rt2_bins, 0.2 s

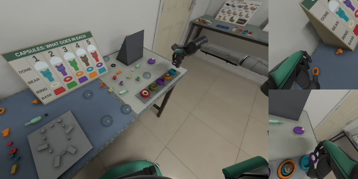R 639 -444 78, 1 0 -100, 98 -18 1, 19, tips 17 23 106, 17 70 108, 6 44 66, -10 42 58, -22 41 53. L 523 531 75, 0 0 -100, -100 -7 0, 29, tips 16 -16 107, 16 -77 107, 6 -43 74, -10 -40 66, -22 -39 59. Base. Head -14 42. Camera 136 -20 490, 63 -18 -76, -24 -97 3

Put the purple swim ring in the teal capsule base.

0 128 128 128 128 128 128 243 128 128 128 128 128 128 128 128 128 128 128 128 128 128 128 137 148 122 127 128 131 177 128 128 128 128 128 128 128 128 128 128 128 128 128 128 128 128 128 128 128 128
